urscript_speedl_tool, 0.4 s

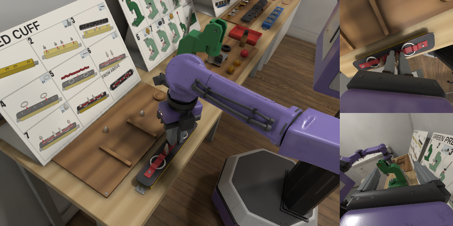R 154 299 964, -43 7 -90, -87 22 44, 94. L 65 524 428, 0 100 0, 90 0 43, 14. Camera 574, 7 71 70, 100 -10 0

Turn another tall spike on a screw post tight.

speedl(in_tool([0.000, 0.000, 0.000, 0.00, 0.00, 0.00]), a=5) # right
rq_move(0) # right
speedl(in_tool([0.000, 0.002, 0.000, 0.01, 0.00, 2.09]), a=5) # left
rq_move(255) # left
